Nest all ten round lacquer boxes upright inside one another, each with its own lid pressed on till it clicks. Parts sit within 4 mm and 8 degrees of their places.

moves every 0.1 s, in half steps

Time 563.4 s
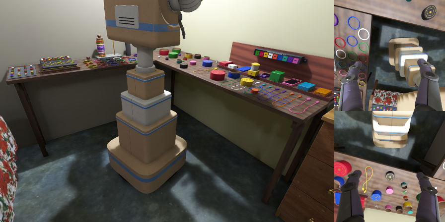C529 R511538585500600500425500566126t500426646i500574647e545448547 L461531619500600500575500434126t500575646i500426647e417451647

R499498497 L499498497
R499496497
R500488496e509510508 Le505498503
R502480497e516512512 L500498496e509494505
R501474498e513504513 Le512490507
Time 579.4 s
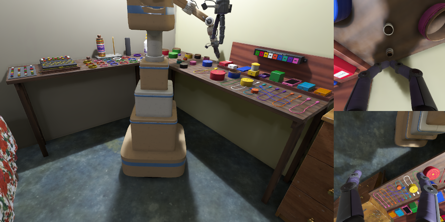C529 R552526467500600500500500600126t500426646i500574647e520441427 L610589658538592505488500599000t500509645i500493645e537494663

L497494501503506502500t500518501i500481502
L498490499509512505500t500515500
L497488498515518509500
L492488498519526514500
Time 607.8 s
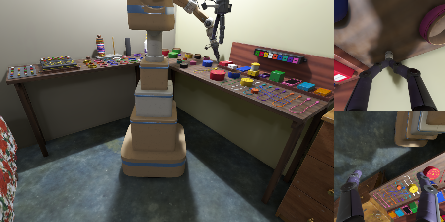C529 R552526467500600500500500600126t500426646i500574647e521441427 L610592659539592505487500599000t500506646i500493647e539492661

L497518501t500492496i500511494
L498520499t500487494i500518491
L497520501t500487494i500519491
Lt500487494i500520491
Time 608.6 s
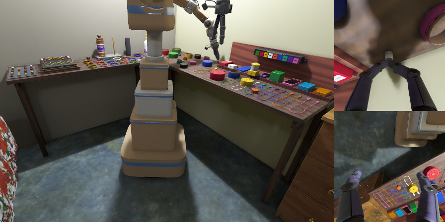C529 R553527467500600500500500600126t500426646i500574647e521441427 L610592659539592505488500599000t500504645i500494646e540491661

L493488500
Lt500488495i500518492
Lt500487494i500519490
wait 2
Lt500495496i500511494
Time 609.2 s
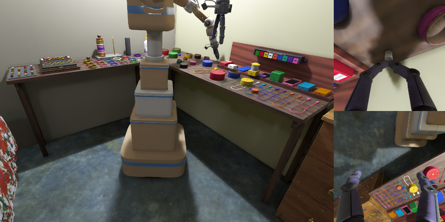C529 R552526467500600500500500600126t500426646i500574647e520441427 L610591659539592505487500599000t500504646i500493647e540490662

Lt500509499i500495498
Lt500519500i500484500
Lt500518501i500482501
Lt500511501i500487502
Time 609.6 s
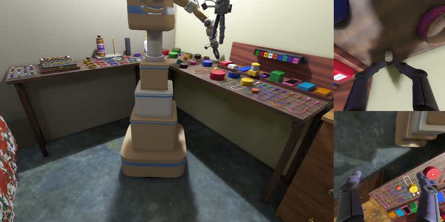C529 R552526467500600500500500600126t500426646i500574647e520441427 L610591659539592505487500599021t500520646i500482646e539490662

hold
Lt500501500i500498500
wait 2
L498498499
L498508499
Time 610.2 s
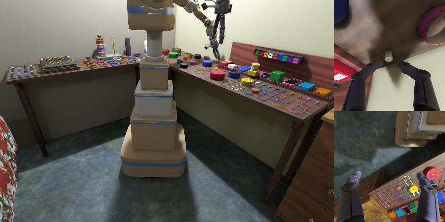C529 R552526467500600500500500600126t500426646i500574647e520441427 L610591659539592505487500599031t500524646i500477647e540490662

L499520497
L497518498
L497510498
hold
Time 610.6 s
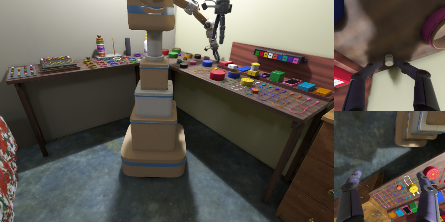C529 R552526467500600500500500600126t500426646i500574647e520441427 L610595659539592505488500599031t500524646i500476647e540493659

L497498501
hold
hold
Lt500495500i500505500
hold
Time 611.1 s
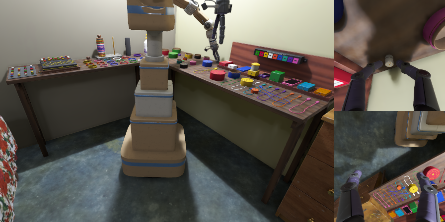C529 R552526467500600500500500600126t500426646i500574647e520441427 L610595659539592505488500599030t500523646i500477647e540494659

Lt500495500i500505500
Lt500495500i500505500
Lt500495500i500505500
Lt500495500i500505500
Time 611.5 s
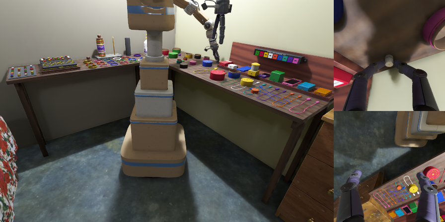C529 R552526467500600500500500600126t500426646i500574647e520441427 L610595659539592505487500599018t500517646i500483647e540494659

Lt500498499i500503499
Li500504498
hold
Li500503499
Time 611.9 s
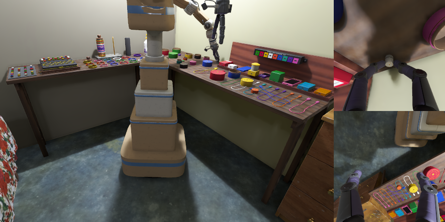C529 R552526467500600500500500600126t500426646i500574647e520441427 L610595659539592505487500599017t500517646i500483646e540494659

hold
L496486500
L490474501
L469466505500496500500
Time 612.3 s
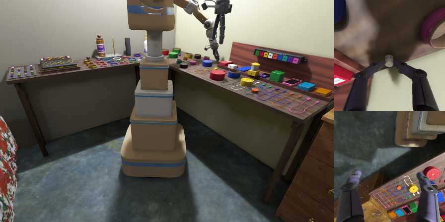C529 R552526467500600500500500600126t500426646i500574647e520441427 L609593659539592505487500599017t500517646i500483647e539492661

L445464509500490500500
L422470513500486500500
L405478517500484500500
L400486519499482502500
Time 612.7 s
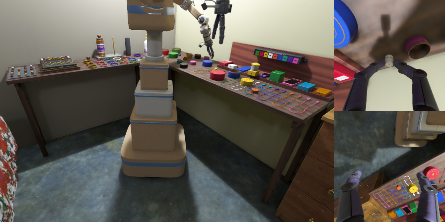C529 R552526467500600500500500600126t500426646i500574647e520441427 L594587662539592509478499597017t500517646i500483647e529485675

L397490519499482502500e445482548
L401492517500484500500
L398492518500482500500
L397490519499482502500
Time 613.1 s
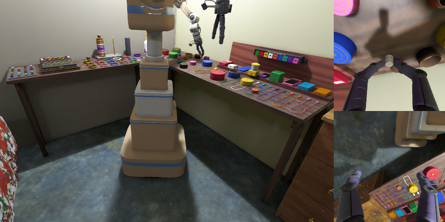C529 R552526467500600500500500600126t500426646i500574647e521441427 L571585666537592515464500593017t500517646i500483647e516482686

L400490519499482502500
L398492518500482500500
L396492517500482500500
L397492515500482500500
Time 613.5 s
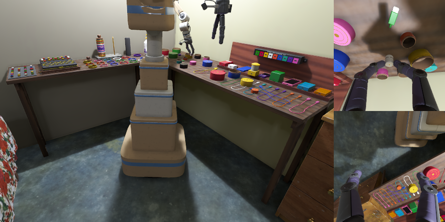C529 R552526467500600500500500600126t500426646i500574647e521441427 L549583670534592519452500588017t500517646i500483647e500479692

L398492513500482500500
L397490512500482500500
L398492510500484500500
L397494508498484499500
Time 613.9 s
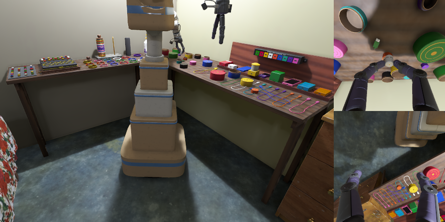C529 R552526467500600500500500600126t500426646i500574647e521441427 L527582673531592524440500580017t500517646i500483647e486475695

L399494504498484499500
L404496500500484500500
L412500498500484500500
L428508499501486498500
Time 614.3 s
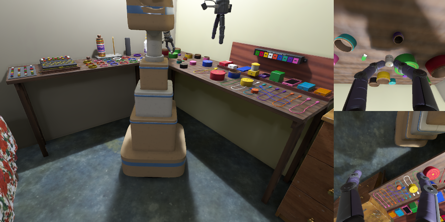C529 R552526467500600500500500600126t500426646i500574647e521441427 L505582673527592526431500572017t500517646i500483647e480474695

L446514500501490498500e519544493
L468518499501492498500e509538496
L485516498
L494510499
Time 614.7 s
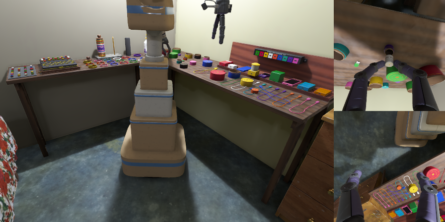C529 R552526467500600500500500600126t500426646i500574647e521441427 L497585673526592528427500568017t500517646i500483647e483481694

hold
hold
hold
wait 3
L499506497
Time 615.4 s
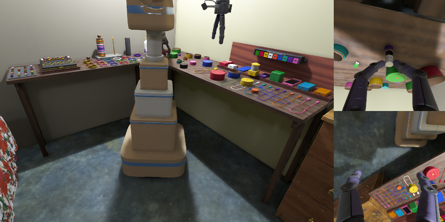C529 R552526467500600500500500600126t500426646i500574647e521441427 L497586673527592529427500568017t500517646i500483647e483482694

L499516497499500497500
L498518499
L498516499
L498514499
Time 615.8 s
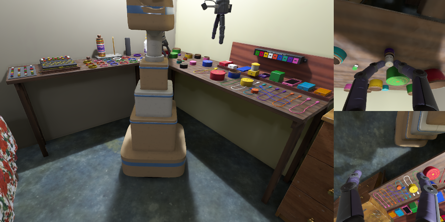C529 R552526467500600500500500600126t500426646i500574647e521441427 L497590673528592528427501568017t500517646i500483647e484486693

L498514499
L498512499e498510496
L498508499e494506499
hold
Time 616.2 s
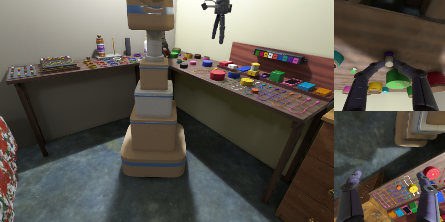C529 R552526467500600500500500600126t500426646i500574647e521441427 L497593673528592528427501568017t500517646i500483647e484488693

L498500499
hold
hold
Lt500499500i500502499
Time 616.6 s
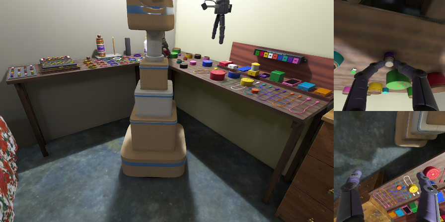C529 R552526467500600500500500600126t500426646i500574647e521441427 L498594673528592528427501568017t500517646i500483647e484488693

L498498499500498500500i500501500
Lt500501500i500499500
Lt500503500i500497500
L498494499t500505500i500495500
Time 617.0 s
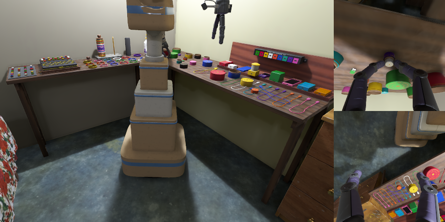C529 R552526467500600500500500600126t500426646i500574647e521441427 L498593673527592528426501568021t500519646i500481647e484488693

L498490499t500511500i500489500
L497480501t500509500i500491500
L500470504500502500500
L512460519498502503500
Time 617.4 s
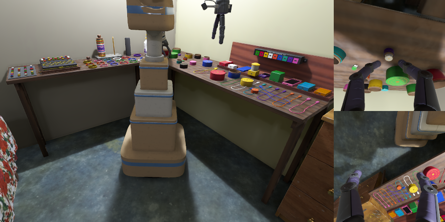C529 R552526467500600500500500600126t500426646i500574647e521441427 L498589674527592528427501568040t500529646i500472647e483485693

L528454535494502506500
L536464552490500508500
L539478566488500512500
L544488578486500515500
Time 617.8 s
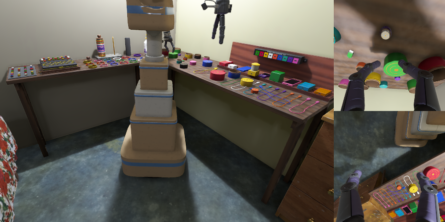C529 R552526467500600500500500600126t500426646i500574647e521441427 L507583686521595521428501569041t500529646i500472647e478466695

L552494588485498517500
L554498592485498517500
L558500594485500517500
L556502588486500515500
